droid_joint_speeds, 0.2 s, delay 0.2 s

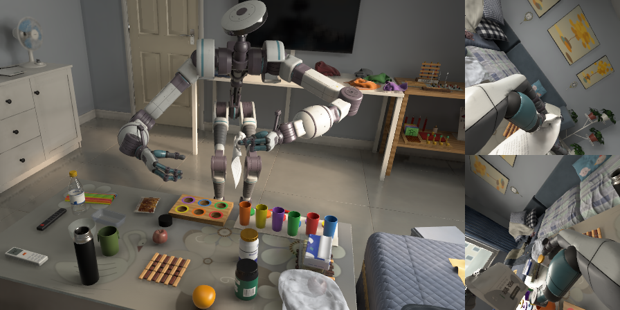R joints 55 44 -11 89 107 -50 31, 802 -290 314, 1 99 -16, 98 -4 -21, 90, tips 21 3 153, 30 113 155, 6 113 154. L joints 105 46 -88 105 139 17 23, 825 -35 425, 14 -99 -5, -99 -14 0, 0, tips 17 -49 152, 26 -63 155, 8 -56 79. Torso joints 267. Camera 2145 -167 967, -91 7 -41, 6 100 3

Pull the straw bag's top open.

[0.04, 0.07, -0.10, 0.04, -0.09, 0.00, 0.28, 0.24, 0.000, 0.000, 0.000, 0.000, 0.000, 0.000, 0.000, 0.000, 0.000, 0.15, -0.29, -0.16, -0.03, 0.38, 0.47, -0.25, 1.00, 0.000, 0.000, 0.000, 0.000, 0.000, 0.000, 0.000, 0.000, 0.000, 0.000]
